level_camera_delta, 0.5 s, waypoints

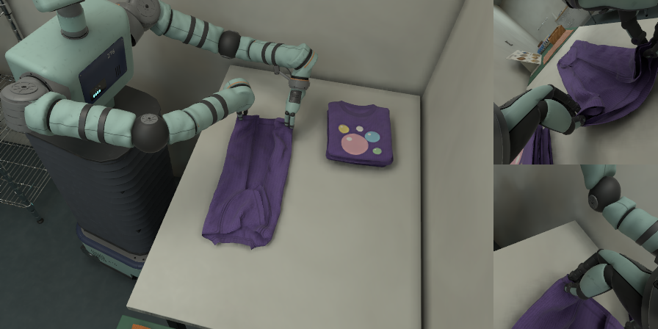R -15 965 960, 0 100 0, 18 0 98, 0, tips 13 29 105, 19 41 105, 3 41 105. L 137 967 929, -1 100 0, 19 0 98, 0, tips 14 -35 102, 18 -47 104, 3 -47 104. Base. Camera 1018, 0 79 62, 100 0 0

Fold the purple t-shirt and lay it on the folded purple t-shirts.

R498484491500500500500t502518493i497489495m501495497 L498484491500500500500t501490496i500507497m501502500 B500500500
